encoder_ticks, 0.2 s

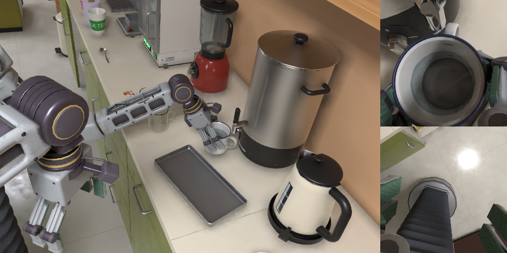R joints 103 23 -86 96 -78 98 -105, 508 13 342, 0 0 -100, 0 -100 0, 112. L joints 17 14 36 92 11 -79 -15, 592 638 59, 53 20 -82, 36 -93 1, 83. Torso joints 466. Camera 797 -277 873, -24 73 -64, 93 37 8
3215,2308,1073,3146,1166,3159,853,112,2237,2204,2453,3091,2172,1144,1876,83,466

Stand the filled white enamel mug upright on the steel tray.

3214,2309,1072,3145,1166,3158,851,112,2237,2181,2425,3152,2146,1102,1910,73,466
